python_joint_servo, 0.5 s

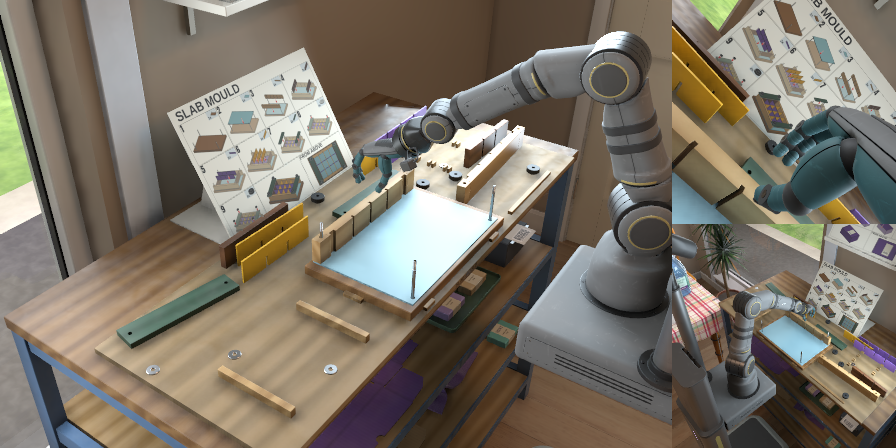R joints -26 13 -20 114 -4 6 12, 556 70 129, 19 2 -98, 98 2 19, 32, tips 13 17 105, 17 61 106, 4 62 105. Torso joints 541. Base. Camera -132 1124 879, 49 -67 -56, -81 -59 -1
arm.servo_j([-0.454, 0.233, -0.342, 1.984, -0.074, 0.109, 0.204])
arm.gripper.move(0.032)
arm.move_thumb(0.013, 0.017, 0.105)
arm.move_index(0.017, 0.061, 0.106)
arm.move_middle(0.004, 0.062, 0.105)
torso.move(0.541)
base.move(0.000, 0.000, 0.000)

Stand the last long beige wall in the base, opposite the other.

arm.servo_j([0.258, 0.130, 0.103, 2.042, 0.595, 0.247, -0.720])
arm.move_thumb(0.013, 0.016, 0.105)
